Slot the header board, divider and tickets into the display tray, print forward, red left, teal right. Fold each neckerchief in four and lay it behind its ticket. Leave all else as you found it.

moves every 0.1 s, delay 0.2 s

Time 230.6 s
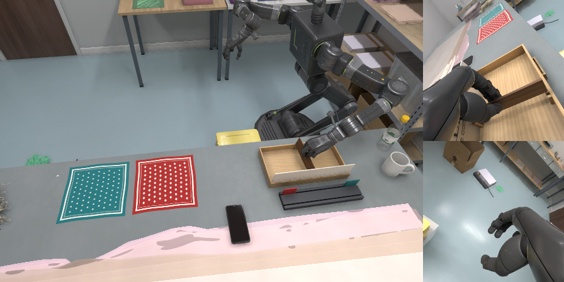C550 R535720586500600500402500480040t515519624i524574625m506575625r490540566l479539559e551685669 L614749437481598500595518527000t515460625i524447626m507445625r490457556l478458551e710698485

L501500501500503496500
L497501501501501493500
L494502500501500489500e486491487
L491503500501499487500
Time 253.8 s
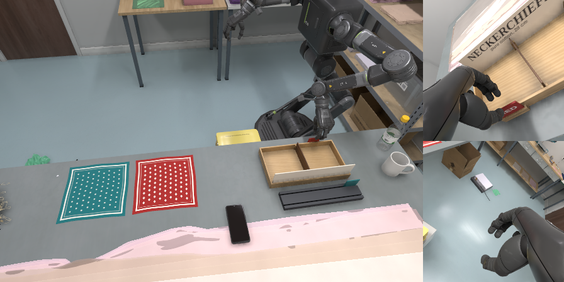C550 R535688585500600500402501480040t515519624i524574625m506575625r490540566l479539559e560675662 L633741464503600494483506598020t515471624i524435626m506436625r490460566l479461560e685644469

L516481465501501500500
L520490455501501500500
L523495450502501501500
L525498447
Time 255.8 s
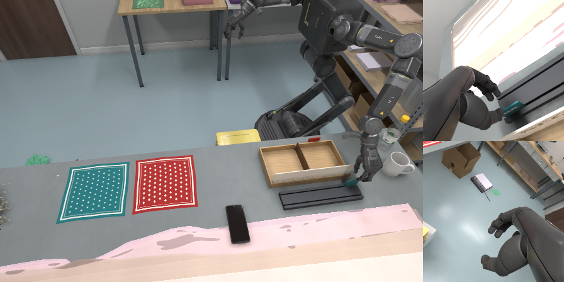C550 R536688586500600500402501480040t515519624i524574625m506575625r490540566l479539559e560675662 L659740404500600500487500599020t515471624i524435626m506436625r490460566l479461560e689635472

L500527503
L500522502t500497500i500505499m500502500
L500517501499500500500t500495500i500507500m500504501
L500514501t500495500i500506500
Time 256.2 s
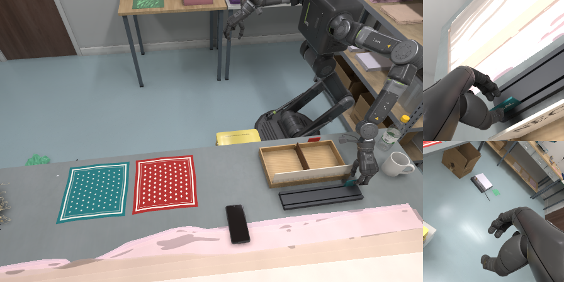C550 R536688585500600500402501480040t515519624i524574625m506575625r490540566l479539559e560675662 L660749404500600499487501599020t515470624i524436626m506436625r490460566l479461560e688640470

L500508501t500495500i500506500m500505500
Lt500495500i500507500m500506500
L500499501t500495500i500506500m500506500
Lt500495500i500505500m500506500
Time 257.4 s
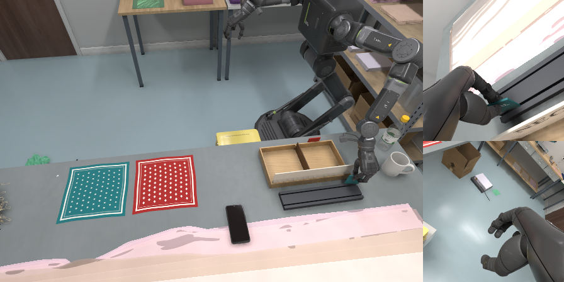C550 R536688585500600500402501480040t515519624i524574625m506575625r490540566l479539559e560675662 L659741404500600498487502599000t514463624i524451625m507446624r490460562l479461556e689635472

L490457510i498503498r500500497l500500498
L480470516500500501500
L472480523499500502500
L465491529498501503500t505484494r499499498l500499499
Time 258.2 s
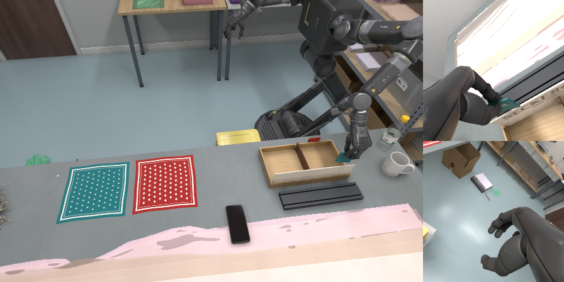C550 R536688586500600500402501480040t515519624i524574625m506575625r490540566l479539559e560675662 L643722418496600496487504599000t514463624i523450625m506446624r490459557l479459552e692623478

L456503537498501503500
L457503536498501503500r500498499
L457503536499501503500
L457503536499501503500
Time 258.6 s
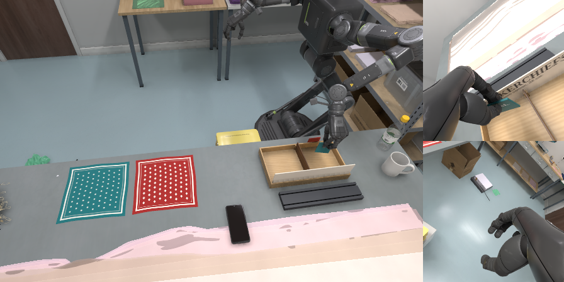C550 R535688585500600500402501480040t515519624i524574625m506575625r490540566l479539559e560675662 L623724434492599493488506599000t514463624i523450625m506447624r490458556l478458551e688633473

L457503536498501503500
L457504536498500503500
L458505535498500503500
L463509532
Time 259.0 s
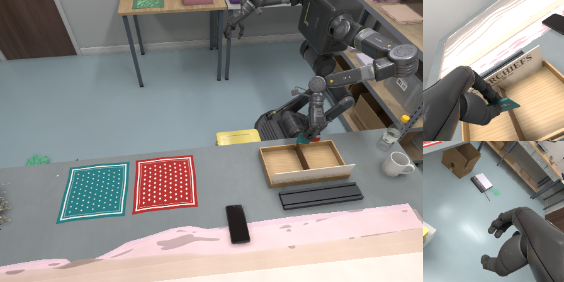C550 R535688585500600500402501480040t515519624i524574625m506575625r490540566l479539559e560675662 L607725446488599491489508599000t514463624i523450625m506447624r490457556l478458551e683644468

L469515527499501502500
L476523520
L483531515t505484495i500503499m499507497
L489533510
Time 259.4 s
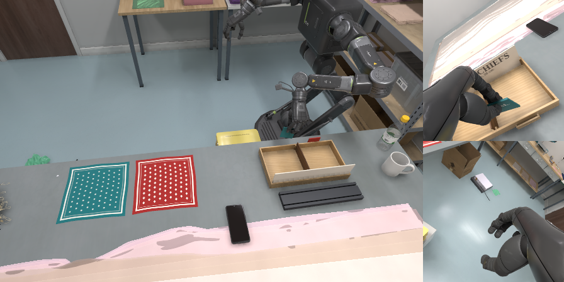C550 R535688585500600500402501480040t515519624i524574625m506575625r490540566l479539559e560675662 L592731459485598489489509599000t514463624i523450625m506447624r490457556l478458551e670671465

L494527507
L497517504
L499507503
hold
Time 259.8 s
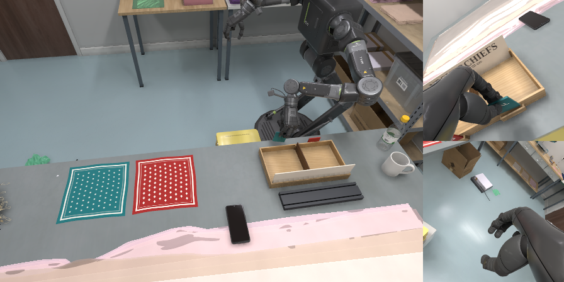C550 R535688585501600501402501480040t515519624i524574625m506575625r490540566l479539559e560675662 L588742462485598489489509599000t515462625i524449626m506447624r490457556l478458551e666680467

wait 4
L501498501
hold
hold
hold
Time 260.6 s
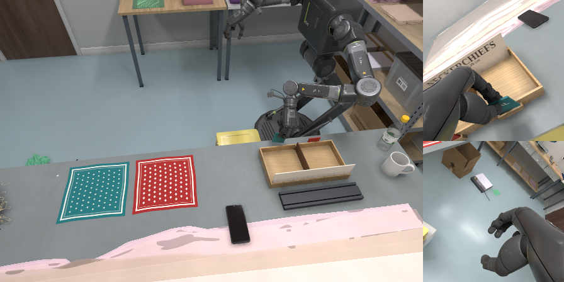C550 R535688585501600500402501480040t515519624i524574625m506575625r490540566l479539559e560675662 L588743462485598489489509599000t515462625i524449626m506447624r490457556l478458551e666681467

L501507500498497502500
L502515499497494503500
L502515497497495502500
L501507495
L501504496500499500500
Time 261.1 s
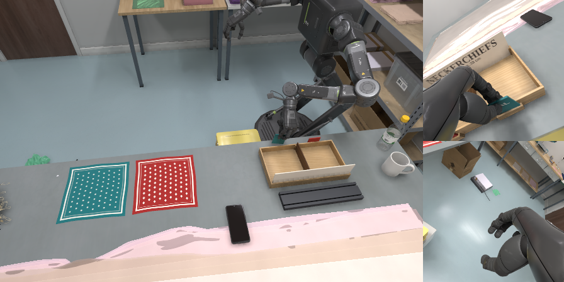C550 R535688585501600500402501480040t515519624i524574625m506575625r490540566l479539559e560675662 L589747461483598486484511598000t515462625i524449626m506447624r490457556l478458551e665685468

L501505499500498500500
L501503500500496499500
L502501500501494498500
L502499500502493498500
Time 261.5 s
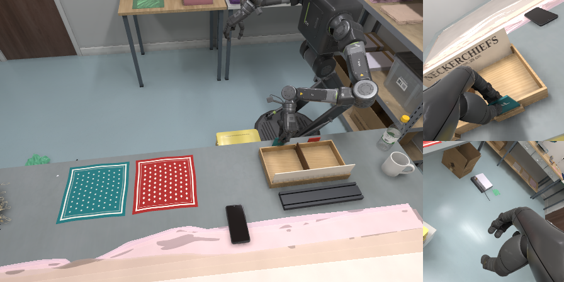C550 R535688585500600500402501480040t515519624i524574625m506575625r490540566l479539559e560675662 L589750460484598485481512598000t515462625i524449626m506447624r490457556l478458551e664686469

L501499500502493497500
L499500499502496495500
L497501498504499493500
L496502497505500492500
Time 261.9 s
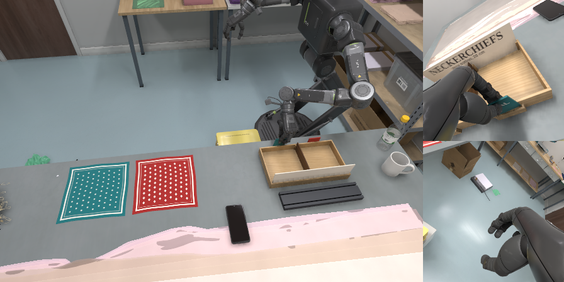C550 R535688585501600500402501480040t515519624i524574625m506575625r490540566l479539559e560675662 L590750459488598486474510596000t515462625i524449626m506447625r490457556l478458551e662688469

L496502498505501493500
L497504500505502496500
L499505500504503499500
L500506500m499508495e501496498
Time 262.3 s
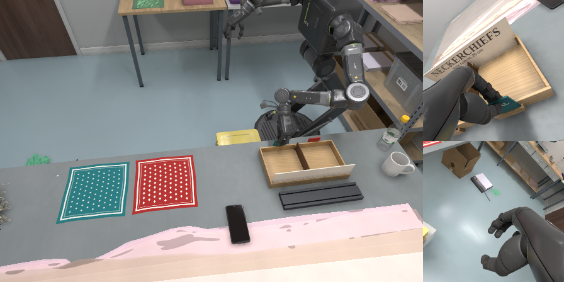C550 R535688585501600500402501480040t515519624i524574625m506575625r490540566l479539559e560675662 L588752458499600493475506597000t515462625i524449626m506447625r490457556l478458551e658690471

L500505501e500498499
L500503501
Lm500507496
L501500501501500500500
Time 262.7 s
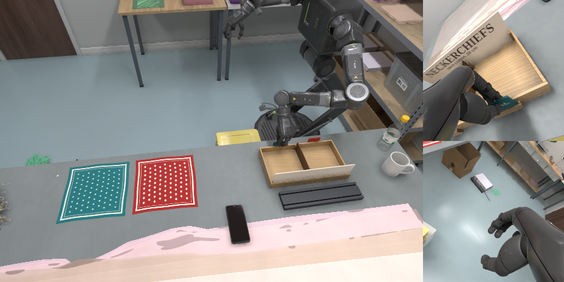C550 R535688585501600500402501480040t515519624i524574625m506575625r490540566l479539559e560675662 L588754458499600496477504597000t515462625i524449626m505447624r490457556l478458551e658690470

hold
L501500501500500500500
Lt502492497i499502499m500503498
Lt500499500i500499500m499500500
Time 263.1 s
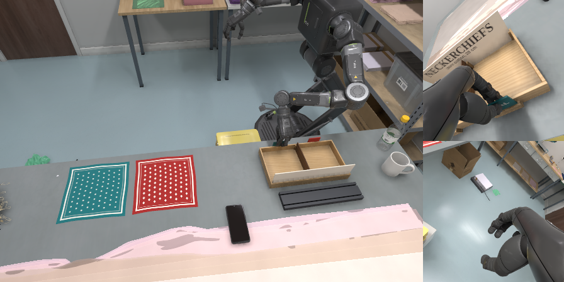C550 R535688585501600500402501480040t515519624i524574625m506575625r490540566l479539559e560675662 L588754458498600497477503597000t515462625i524449626m506447624r490457556l478458551e658690470

Lt500501500m500499500
Lt500501500i500497501m500498500
Lt501501500i500496501m500497500
Lt501502499i500495500m500497500
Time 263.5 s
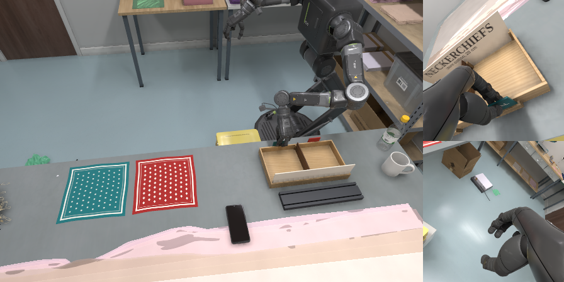C550 R535688585501600500402501480040t515519624i524574625m506575625r490540566l479539559e560675662 L588755458498600496477503597002t514465625i524449626m505446624r490457556l478458551e658690470

Lt500507500i500489500m500491501r500502504l500501503
Lt500507500i500486500m501492501r500501503
Lt500504500i500490499r500502507l501502506
Lr500500504
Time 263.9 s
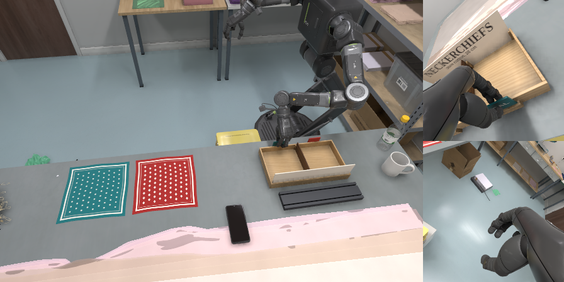C550 R535688585501600500402501480040t515519624i524574625m506575625r490540566l479539559e560675662 L588755458498600496477503597017t515471625i523440626m506438625r490458559l478459553e658690470

Lr500500504l500500503
Lt500499500i500500499r500500502l500500502
R499503504e500499505 L500493501r500500502
R497511508500498500500e501498515 L500484501
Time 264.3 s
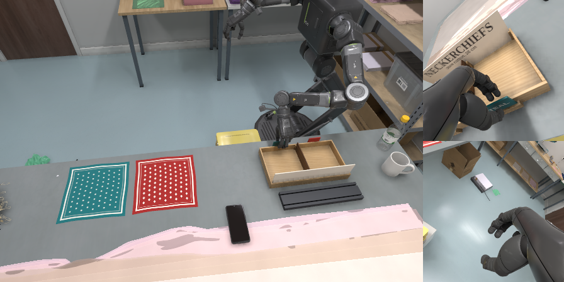C550 R535688585501600500402501480040t515519624i524574625m506575625r490540566l479539559e560675662 L588755458498600496477503597021t515471624i523435626m506436625r490459563l478460558e658690470

R493521514500496501500e503503525 L500472502r500501501l500500501
R489531519499494500500e507512531 L500463504r500501501
R487538523499493500500 L497462511t500506500i500494500m500494500
R487540524499493500500 L492467522t500510500i500490500m500490500
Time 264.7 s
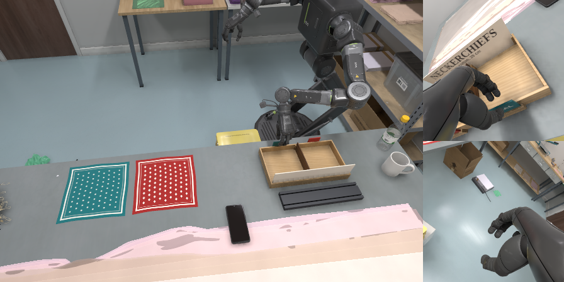C550 R532696590500600500403500475040t515519624i524574625m506575625r490540566l479539559e562676670 L588746459498600496477503597020t515471625i523435625m506436625r490459565l478461559e659687469

R487538523500493500500 L488480533
R488535521500494500500 L485490539e475511507
R488533520500494501500 L483496543500501500500e468500505
R488535520499494501500 L481498548500504500500e462487503
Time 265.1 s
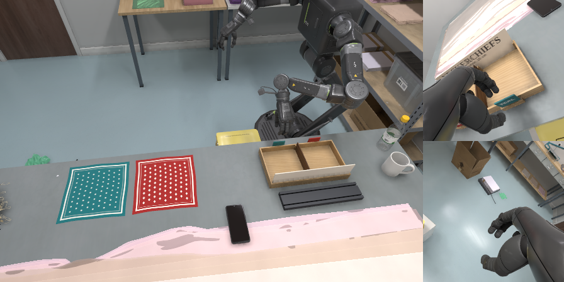C550 R527712599500600500406501466040t515519624i524574625m506575625r490540566l479539559e567684682 L583737470498600496477503597039t515480625i523426625m506426625r490460566l478461560e652689470

R487538522499493500500 L481499552501507499500e459482504
R487539524500493500500 L480500554501512499500e461488508
R487540524500493500500 L480502554501516499500e463495512
R486539523499493501500 L480504554501519500500e464495514
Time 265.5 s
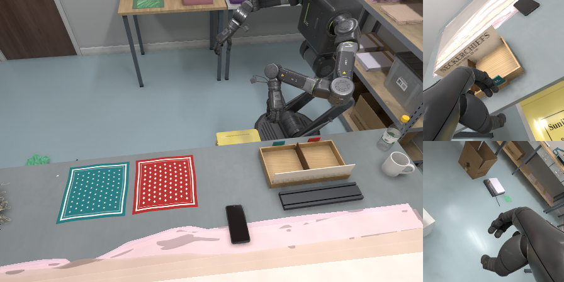C550 R522727607500600500410500457040t515519624i524574625m506575625r490540566l479539559e573689691 L575736490499600497486503599039t515480624i523426625m506426625r490460566l478461560e637684473

R487538523499493501500 L479505555501522500500e463491515
R489531519499495501500 L480505555500523500500e464495518
R493522514500497500500 L480505553500523499500e468502520
R497512507500498500500 L480505553501524499500e470506523
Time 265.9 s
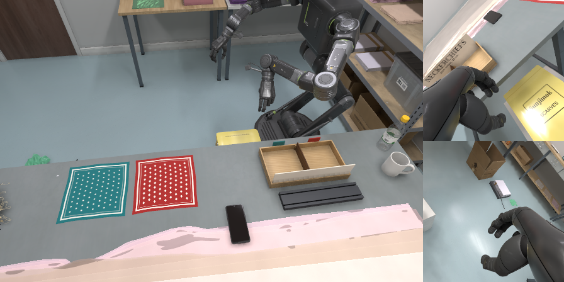C550 R516742616500600500414499449040t515519624i524574625m506575625r490540566l479539559e578692697 L567739512498600497515503599039t515480624i523426625m506426625r490460566l478461560e622681479

L480505553501524499500e472506524
L480505554501524500500e472505526
L480505553501523500500e473504527
L480505553501523500500e475503528
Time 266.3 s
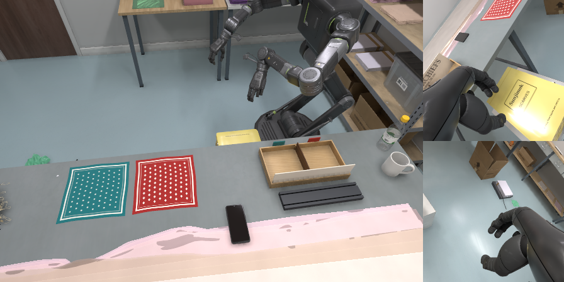C550 R515746618500600500415500447040t515519624i524574625m506575625r490540566l479539559e579693697 L559741534499600498547502588039t515480624i523426625m506426625r490460566l478461560e610684489

L480505553501523500500e476503529
L480505553501523500500e478502529
R501499500 L481505552501522500500e480502529
L484503543501519500500e484500525
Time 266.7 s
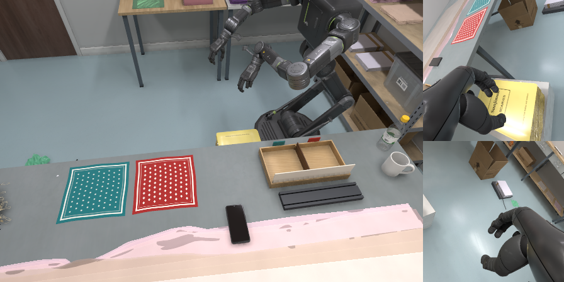C550 R515746618500600500415500448040t515519624i524574625m506575625r490540566l479539559e579693697 L550744555500600499573501569039t515480624i523426625m506426625r490460566l478461560e600685501

L488503531501514500500e489500518
L494501515501507500500
L499499505
hold
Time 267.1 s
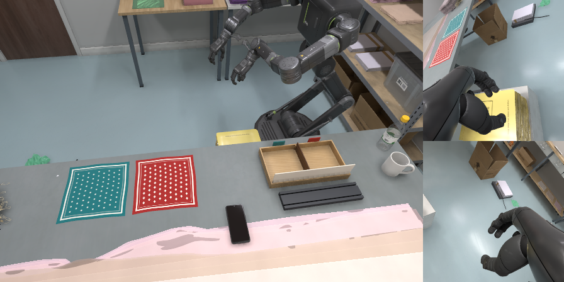C550 R515746618500600499415500448040t515519624i524574625m506575625r490540566l479539559e579693697 L545745569501600500585500553039t515480624i523426625m506426625r490460566l478461560e595685509

hold
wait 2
L501500499
R501499498 L501500498
L501500497
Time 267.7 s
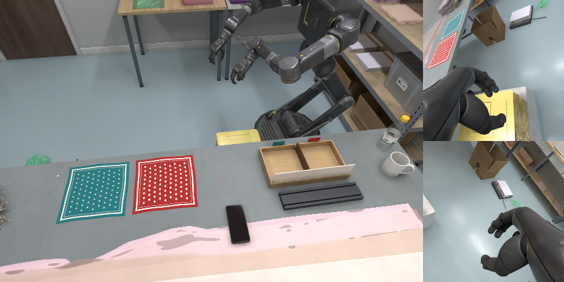C550 R515746618500600499415500448040t515519624i524574625m506575625r490540566l479539559e579693697 L545745569500600500585500553039t515480624i523426625m506426625r490460566l478461560e595685509

hold
hold
hold
B500499501
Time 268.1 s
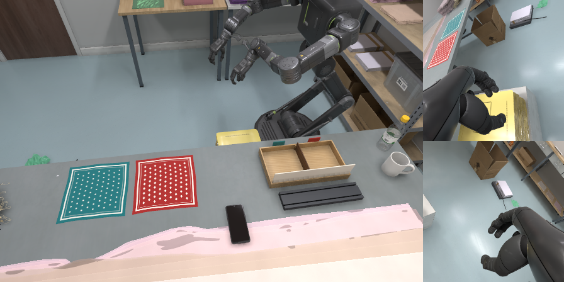C550 R515746617500600499415500448040t515519624i524574625m506575625r490540566l479539559e578693697 L545746569500600500585500553039t515480624i523426625m506426625r490460566l478461560e595685509

B499494508
B499484522
B498472539
B498462554
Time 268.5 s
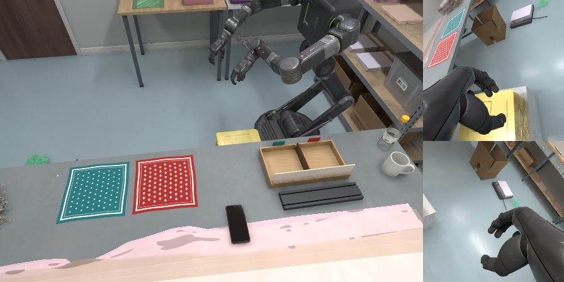C550 R515745616500600500416500445040t515519624i524574625m506575625r490540566l479539559e576693698 L546746568500600501584499555039t515480624i523426625m506426625r490460566l478461560e597685510

B497454565
B497449571
B497448574
B498450571
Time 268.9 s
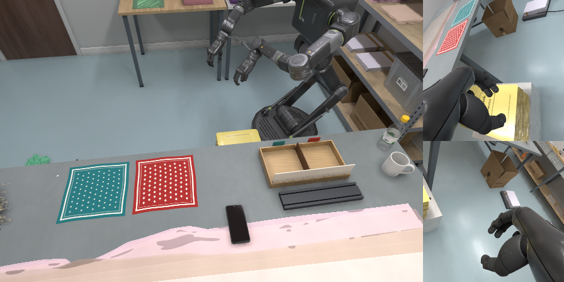C550 R511746610500600500425500434040t515519624i524574625m506575625r490540566l479539559e563693699 L549746567500600500575500567039t515480624i523426625m506426625r490460566l478461560e607685516

B498453566
B498460556
B498470543
B499482527
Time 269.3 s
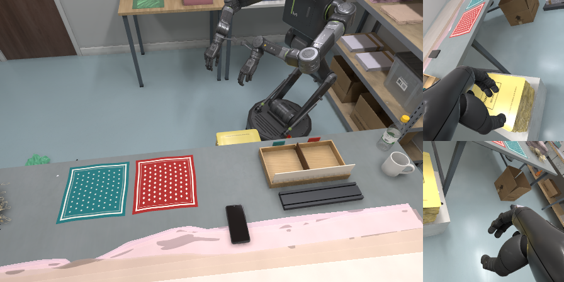C550 R508746602500600499440500420040t515519624i524574625m506575625r490540566l479539559e541693699 L554746567500600500560500580039t515480624i523426625m506426625r490460566l478461560e621685528

B500493511
B503497501
B507496500
R500499501 B512492502
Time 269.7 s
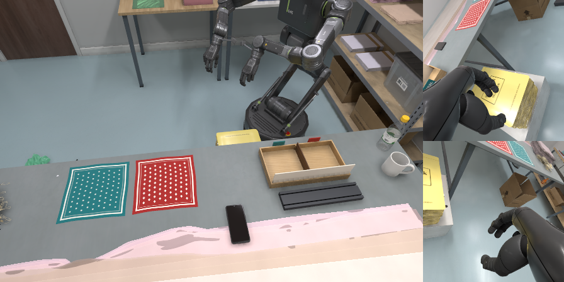C550 R508745598500600500445500416040t515519624i524574625m506575625r490540566l479539559e531693696 L556746566500600501555500584039t515480624i523426625m506426625r490460566l478461560e627685533

B517488503
B522483503
B526480504
B530478506
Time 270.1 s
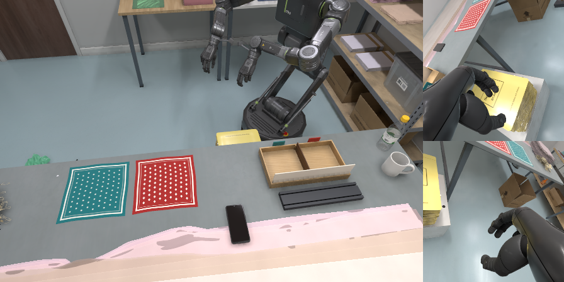C550 R501745597500600499446499416040t515519624i524574625m506575625r490540566l479539559e523693696 L548745566500600500554500584039t515480624i523426625m506426625r490460566l478461560e619685533

B534476507
B538473507
B542469508
B546467508
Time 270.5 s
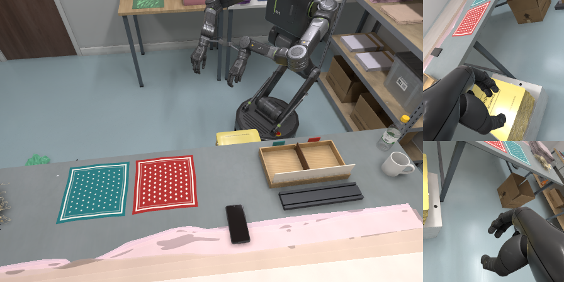C550 R485745594500600499447499415040t515519624i524574625m506575625r490540566l479539559e506693693 L533745564500600500553500585039t515480624i523426625m506426625r490460566l478461560e604685532

B550464509
B552462509
B554461510
B557459511
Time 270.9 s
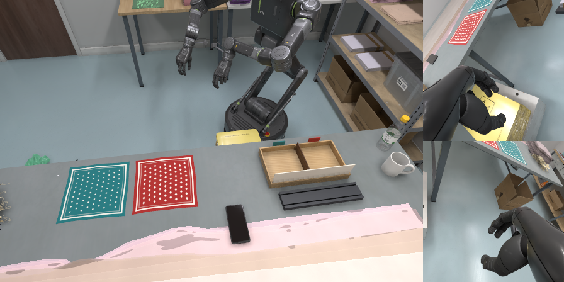C550 R461746590500600499449500414040t515519624i524574625m506575625r490540566l479539559e480693690 L510746561500600500550500586039t515480624i523426625m506426625r490460566l478461560e583685531

B559458511
B561456511
B562455511
B563455512
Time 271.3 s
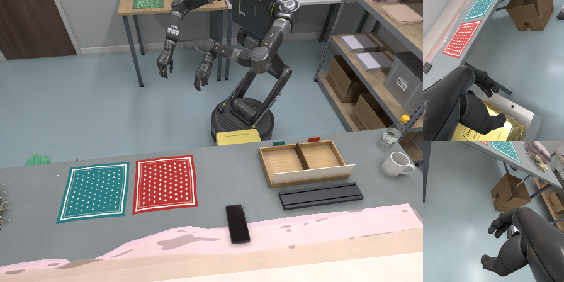C550 R434745583500600499452499412040t515519624i524574625m506575625r490540566l479539559e449693684 L483746556500600500548500588039t515480624i523426625m506426625r490460566l478461560e557685528

B564455512
B565454512
B564454511
B564454511
